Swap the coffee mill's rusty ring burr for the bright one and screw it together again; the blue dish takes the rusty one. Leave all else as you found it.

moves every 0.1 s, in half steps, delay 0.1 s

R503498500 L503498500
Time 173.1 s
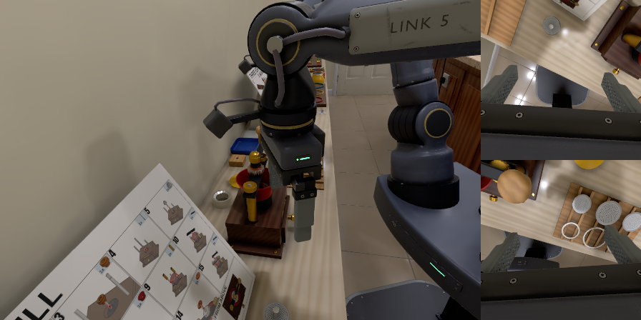C530 R522571412500600500483500599110e594499438 L512569327500600500483500599110e586505300

R503492500 L503494500
R501480499e499482499 L501480499e499482501
R501466499e497464500 L501466499e497464500
R503460500e497456500 L503460500e499458499
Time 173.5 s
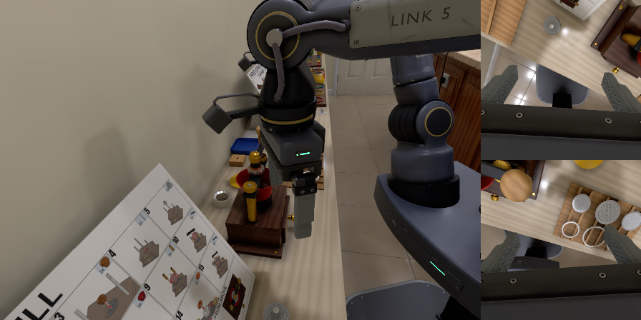C530 R522569412500600500483500599110e595498438 L512567327500600500483500599110e586504300

R503472500e497470500 L503472500e499470499
hold
hold
hold
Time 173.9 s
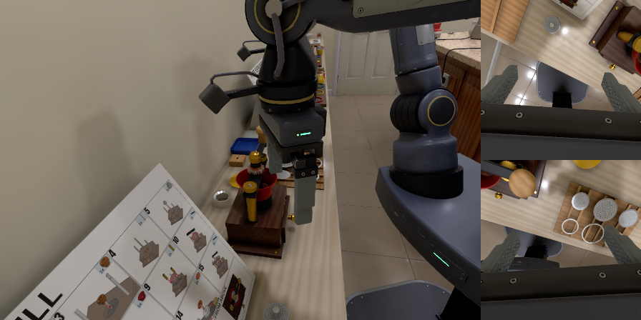C530 R522564412500600500483500599110e594491438 L512562327500600500483500599110e586497300

hold
hold
B500500498
B500502489
B501505474
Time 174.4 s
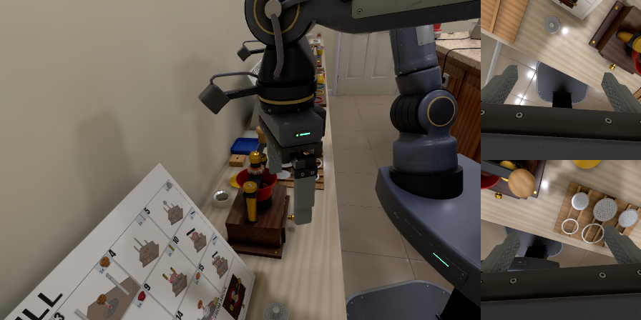C530 R522564412500600500483500599110e594492438 L512562328500600500483500599110e586497300

B502508457
B503510443
B504512434
R503498500 B504513428
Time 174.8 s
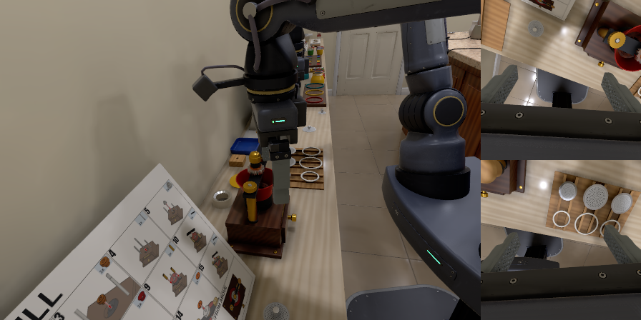C530 R527564421500600500494500600110e602492439 L509562338500600500494500600110e579497303

B504513427
B504513431
B503511441
B502509451
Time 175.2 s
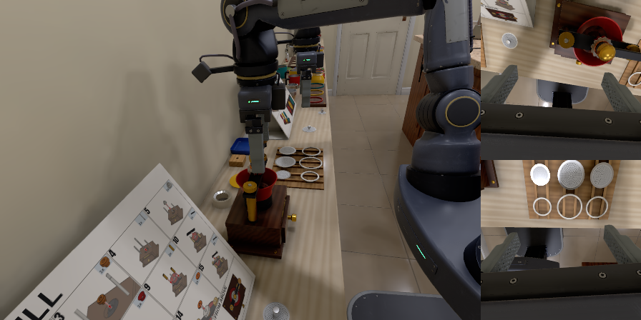C530 R542564437500600500517500599110e617492438 L505562360500600500517500599110e566497310

B502506466
B501503484
hold
hold
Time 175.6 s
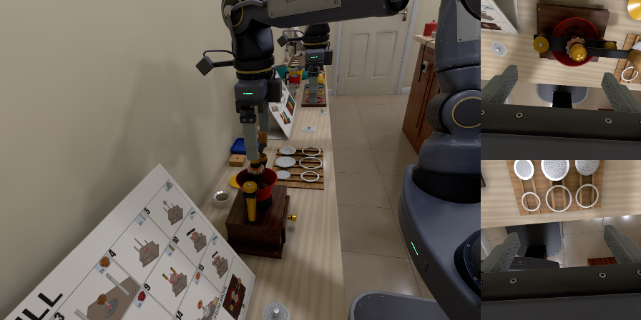C530 R548564442500600500525500597110e625492437 L504562369500600500525500597110e560497314

R495498490496494504460 L503498500500510500460 B500500500
R485498481491484508460 L500500500500524500460
R469498465484470515460 L499500501500544500460
R454498449478456525500 L500498503500564500500
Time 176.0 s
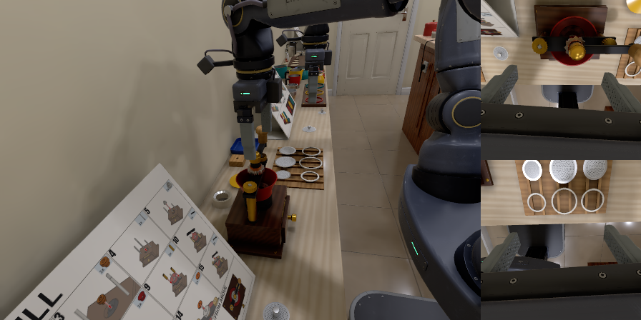C530 R545564440497600495517505598110e625492437 L504562369500600500536500593109e560498314

R440496431473442537460 L502498504500582500460
R431494424470434546461 L500498506500594500460
R425494418472432553500 L498500506500600500469
R425492418475436558500 L498500506500600500500
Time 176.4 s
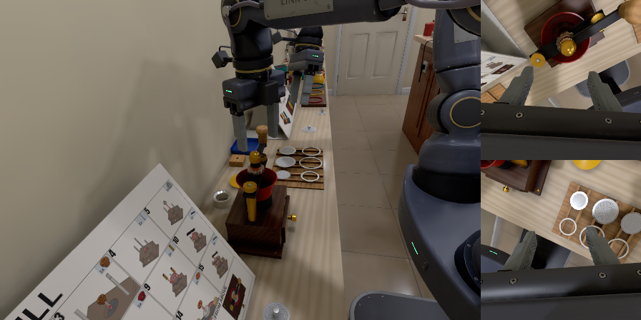C530 R534564428480594474478521595064e623492438 L504562370500600500577500563070e558499313

R430490422481442561500 L499500504500602500500
R439490433485450559500 L500498506500600500500
R450492445489462552500 L500498506500602500500
R460494457493472542500 L498500506501602501500
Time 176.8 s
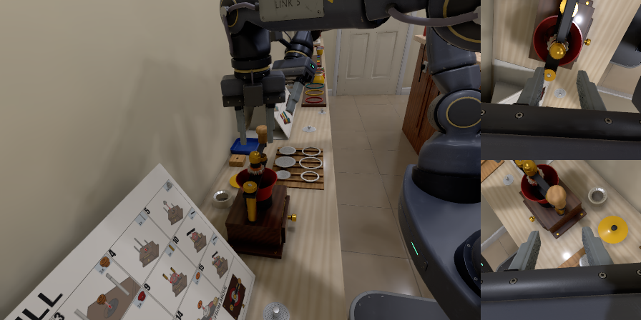C530 R518562411459574447431512571054e618494441 L504562372500600499599500488042e554501312

R474494469496482529500 L498500506501602501500
R486494480497488519500 L500500506500602500500
R494496489 L500498506500602500500
L500500506500602500500
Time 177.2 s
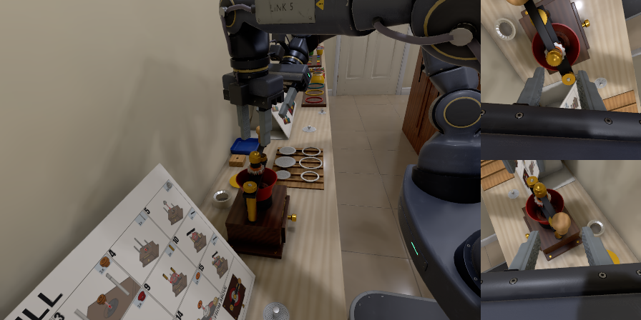C530 R513561406453565440421500562054e614496444 L503563373500600500565500424042e551504311

L499500504500600500500
L499500504500600500500
L499498504500594500500
L499500504500588500500
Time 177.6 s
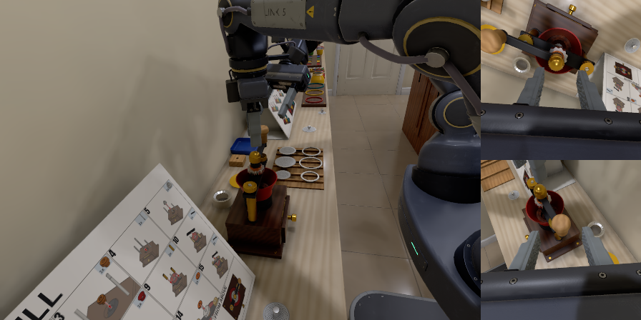C530 R513561406453564440421500562054e614496444 L502563375500600500500500400042e547506310

L500500506500574500500
L500498503500558500500
L501498501500538500500
L500500500500524500500
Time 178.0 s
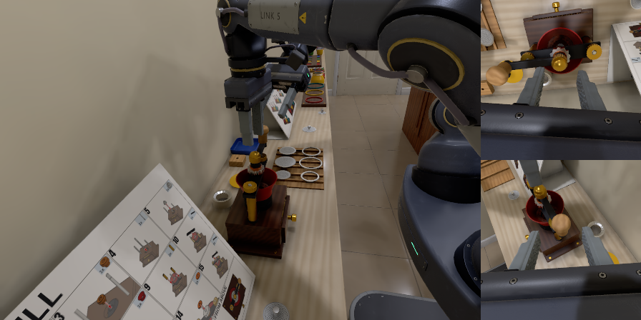C530 R513561406453564440421500562054e614496444 L502563376500600500453500412042e545509310

hold
hold
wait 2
L504498498
R504498498 L505496497
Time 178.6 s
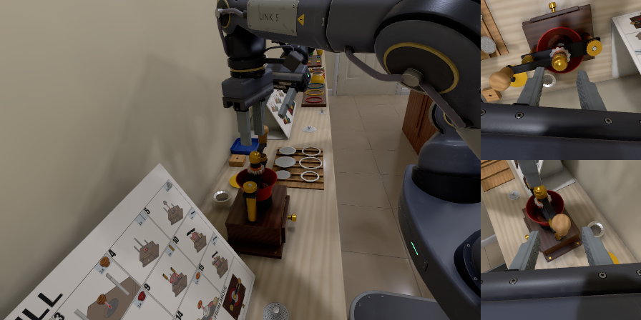C530 R513561406453564440421500562054e614496444 L502563376500600500446500416042e544509310

R505498497
hold
hold
hold
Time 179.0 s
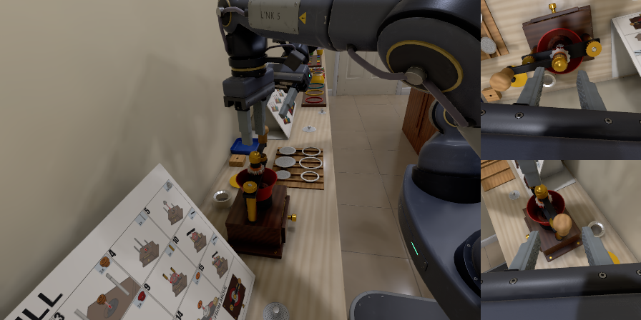C530 R513561405453564440421500562054e614496444 L502562376500600500446500416042e545509310

R497506495 L503512500
R492514488 L503528500
R484524478 L503546500
R480530472 L503550500
R480532469 L503542500
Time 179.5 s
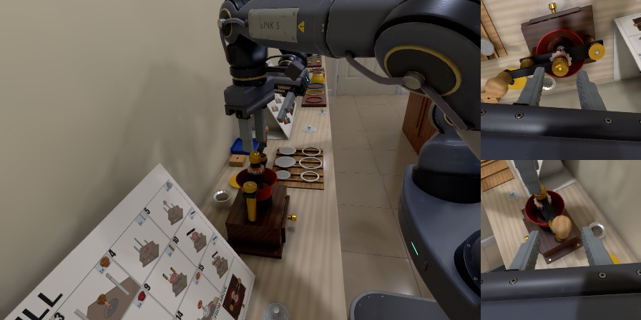C530 R511564403453564440421500562054e611497445 L502568376500600500446500416042e544510309

R483526474 L501528499
R489518479 L501514499
R493510486 Le493508496
R498504493
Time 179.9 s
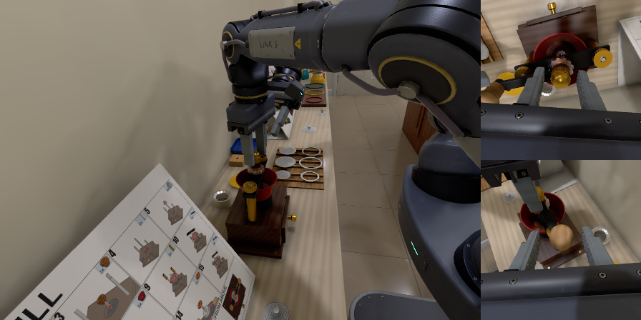C530 R507570398453565440421501562054e605499446 L502575376500600500446500416042e542511309

hold
hold
R501498499500500500464 L503498500500502500473
hold
hold
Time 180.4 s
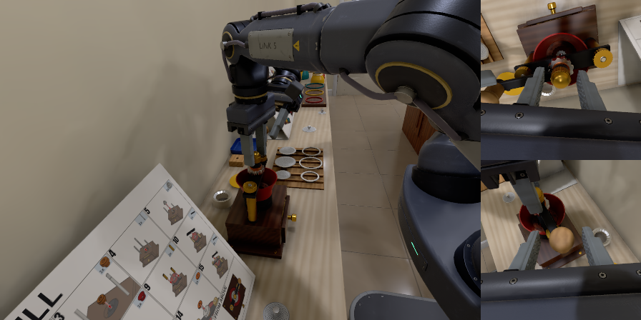C530 R506571397453564440421500562054e604500446 L502575376500600500446500416042e542512308

hold
hold
hold
hold
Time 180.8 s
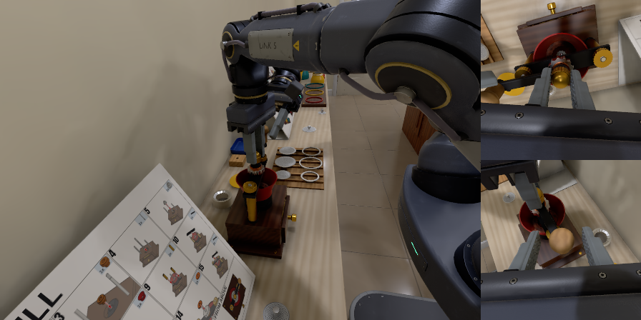C530 R506571397453565440421501562054e604500446 L502575376500600500446500416024e542512308

hold
hold
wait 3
L501502499
L501506499500492500500
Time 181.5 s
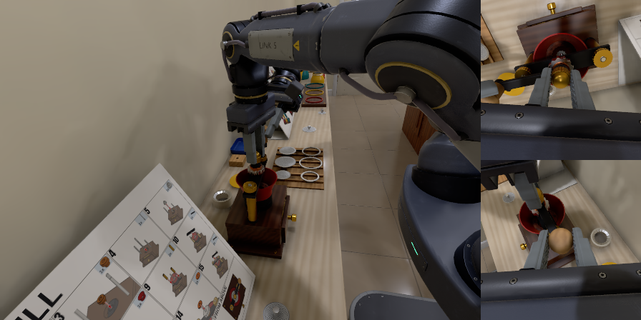C530 R506571397453565440421501562029e604500446 L502575376500600500446500416024e542512308

L501506499500452500500
L501506499500410500500
L501506499500388500500
L501506499500384500500
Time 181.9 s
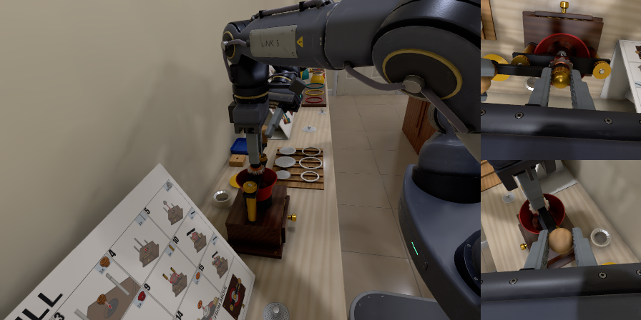C530 R506571397453565440421500562029e604499446 L502575376500600500484500401024e543510309

L501506499500382500500
L501506496500382500500
L501506496500380500500
L501506496499380499500
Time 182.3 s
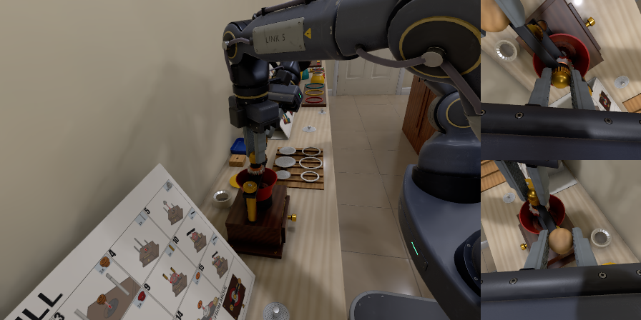C530 R506571397453564440421501562029e604500446 L502575376499600500553501415024e547507312

L501506496500382497500
L503506497500382497500
L504506496499382499500
L504506496499384499500
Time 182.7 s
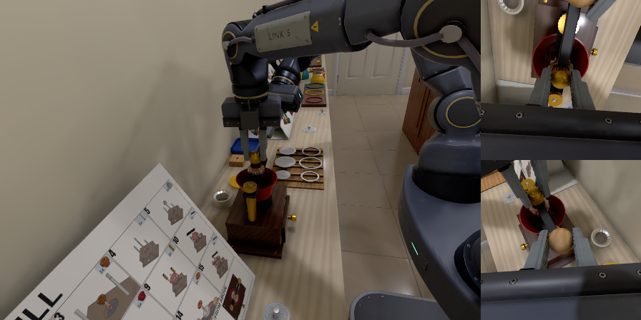C530 R506571397453564439421501562029e604500446 L502575376499600501599501484024e551504315

L504506496499384499500
R501498499501500501500 L504506496500380497500
L504506496500380497500
L505506497500382497500
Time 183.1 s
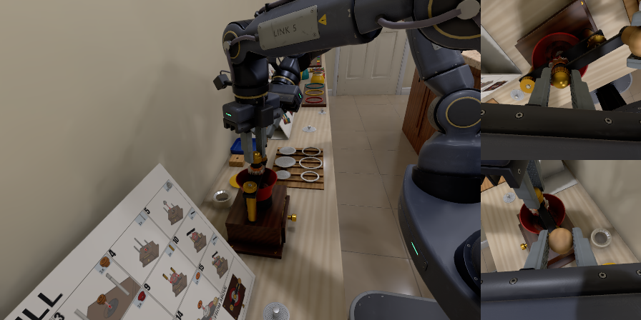C530 R506571397453564439421500561029e604500446 L502575376499600501571500571024e554502318

L505506497500384497500
L504506498500384497500
L506506500500384497500
L506506500500380497500
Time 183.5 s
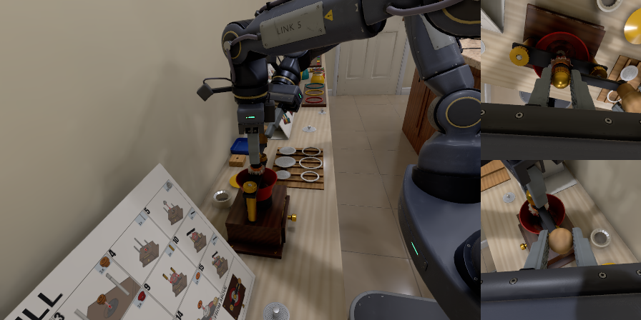C530 R506571397453564440421500561029e604500446 L502575376499600500495500600024e558500322

L506506500500384497500
L506506500501382499500
L506506500500382500500
L506506500499384499500
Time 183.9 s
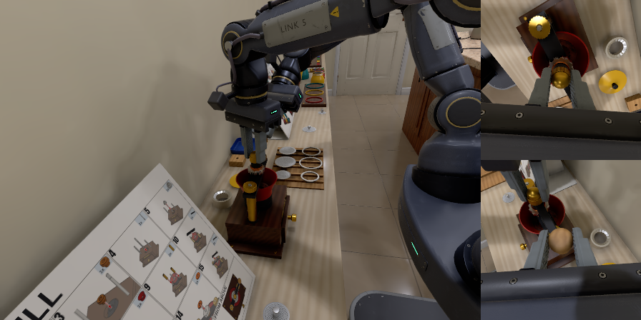C530 R506571397453564440421500562029e604500446 L502575376499600500423499564024e561499327

L506506500500380497500
L506506500501388499500
L506502500500430500500e504502511
L504498501499470499510
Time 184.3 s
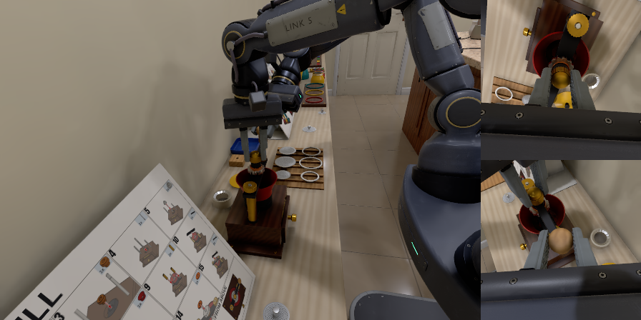C530 R506571397453564440421500562029e604500446 L502575376499600500400499491024e565498331

L503498500500492497509
hold
hold
L504498498500508500500
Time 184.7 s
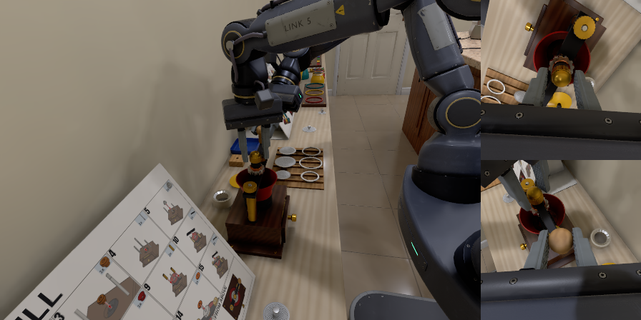C530 R506571397453564440421500561029e604500446 L502574376500600500401500485034e565499332

L503498497500548500500
L501498499500590500500
L501500499500610500500
L501500499500614500500
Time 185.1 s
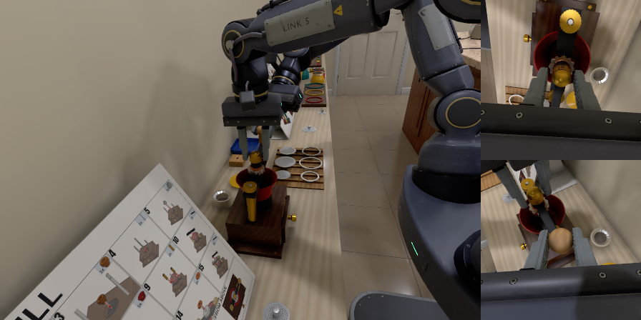C530 R506571397453564440421500561029e604500446 L502574376500600500404500526033e564499330

L503500497500618500500
L501498499500618500500
L501498499500616500500
L501498499500618500500
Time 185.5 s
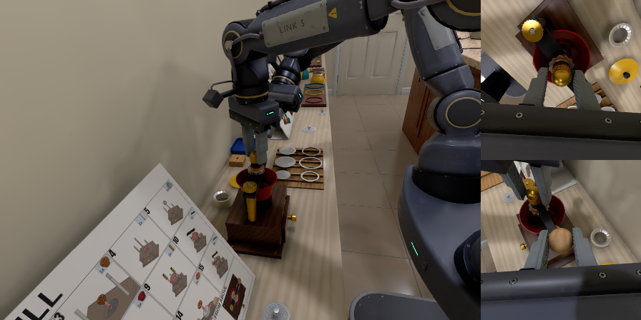C530 R506571397453564440421500561029e604500446 L502575376500600500455500589033e560499325

L501498499500616500500
L501500499500616500500
L501500499500616500500
L503500497500616500500
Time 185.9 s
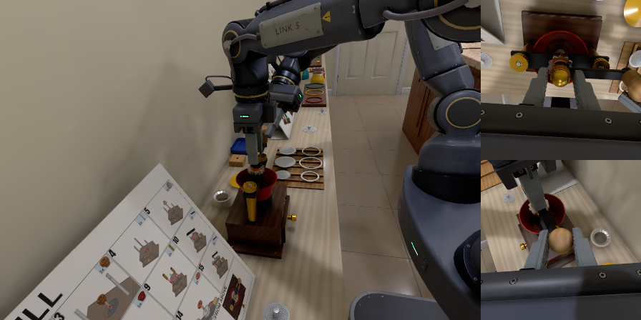C530 R506571397453564440421500561029e604500446 L502575376499600500536500593033e557501321

L503498497500618500500
L501498499500618500500
L501498499500614500500
L501500499500614500500
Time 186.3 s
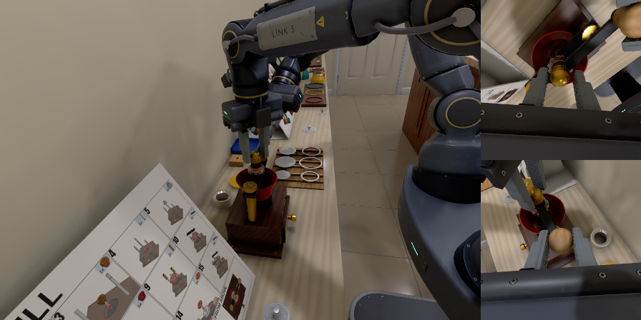C530 R506571397453564440421500561029e604500446 L502574376500600500594500535033e553502317

L503500500500616500500
L503500500500616500500
L501498499500618500500
L501498499500618500500
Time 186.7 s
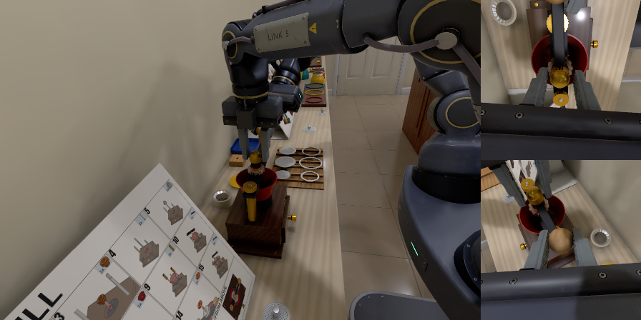C530 R506571397453564440421500561029e604500446 L502575376500600500593500464033e550505314

L501498499500618500500
L501500499500614500500
L501500499500616500500
L503498500500610500500
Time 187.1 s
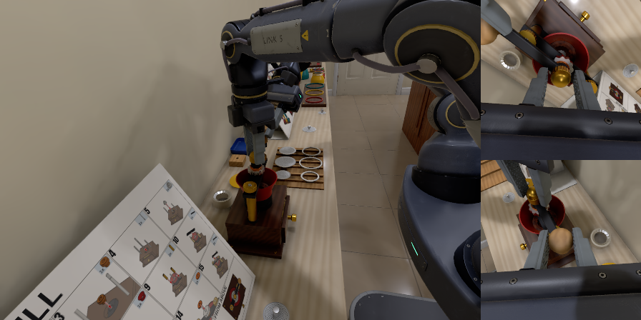C530 R506571397453564440421500561029e604500446 L502575376501600500526500404033e546508311

L503498500501572501500
hold
R503498500 L503498497500504500500
L501498499500500500482
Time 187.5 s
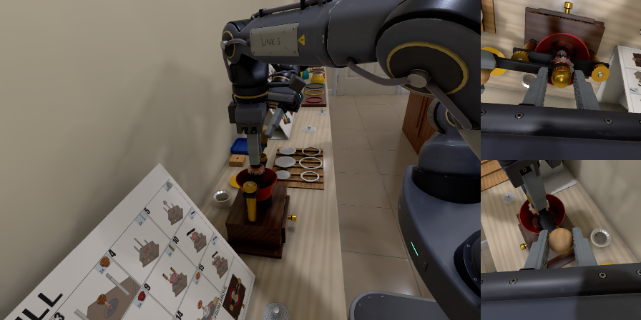C530 R506571397453564440421500561029e604500446 L502574376500600500484500401033e544510310

hold
hold
hold
hold
hold
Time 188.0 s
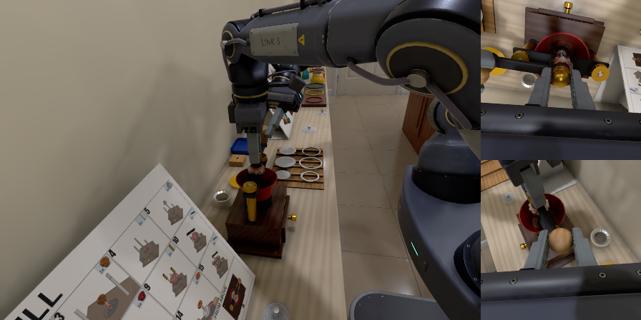C530 R506571397453564440421500561029e604500446 L502574376500600500484500401024e544510310

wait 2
L501504499
L501508499500492500500
L501508499500454500500
L501508499500410500500
L501508499500388500500
L501508499499384499500
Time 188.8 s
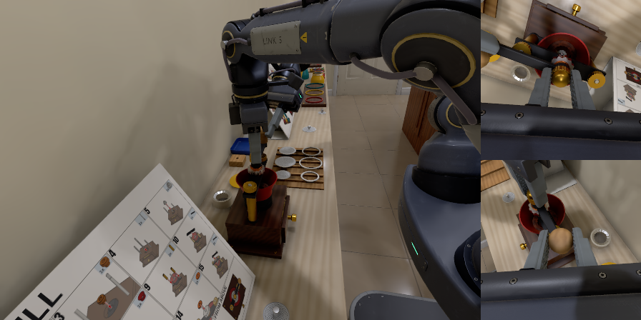C530 R506571397453564440421500562029e604500446 L502574376500600501516501401024e546508311

L503508497499382499500
L503508497499380499500
L504508498500382500500
L504508498499382499500e509494514
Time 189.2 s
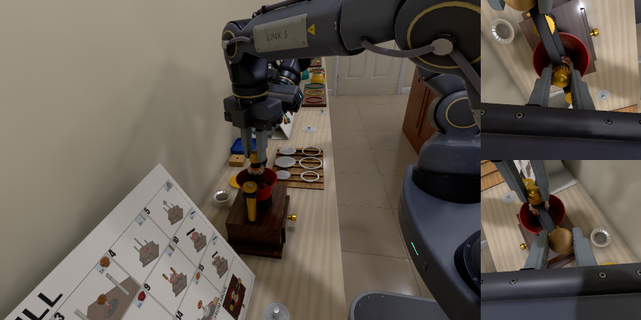C530 R506571397453564440421500561029e604500446 L502574376500600500577501437024e549505314

L503508497500382497500
L503508497500380497500
L503508497500382497500
L504508498499382499500
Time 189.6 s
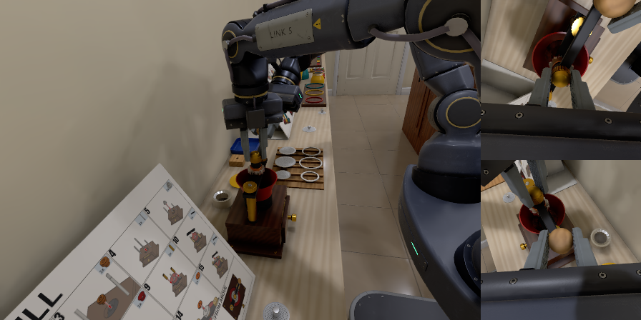C530 R506571397453564440421500561029e604500446 L502574376499600500597500525024e552503316

L504508498499382499500
L504508498500382497500
L504508498501384499500
L504508498501384499500
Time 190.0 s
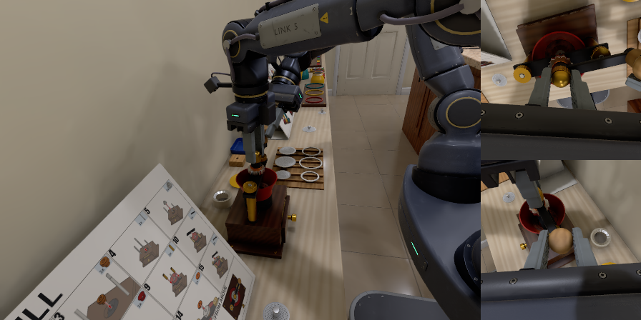C530 R506571397453564440421500561029e604500446 L502574376499600500546500589024e556501320

L504508498501382499500
L504508498500382497500
L504508498500380497500
L504508498500384500500
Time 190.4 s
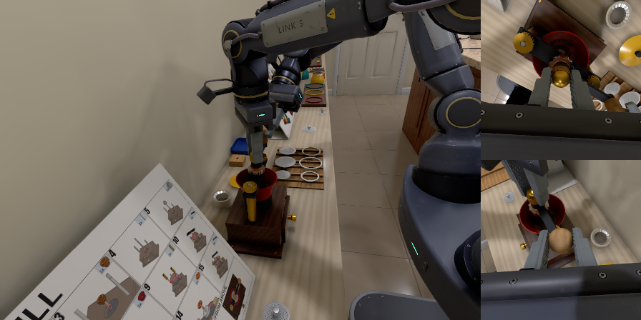C530 R506571397453564440421500561029e604500446 L502574376500600500464500593024e559500324

L504508498500382500500
L504508498499382499500
L503508500499382499500
L504506498499388499500
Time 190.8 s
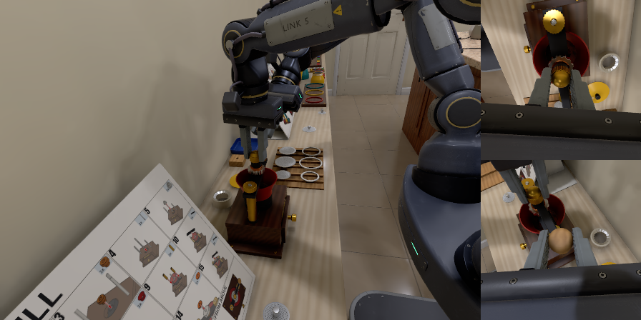C530 R506571397453564440421500562029e604500446 L502574376500600500407499537024e563499329

L504504498500428500500
L504500498501472499510
L504500498501494499509
hold
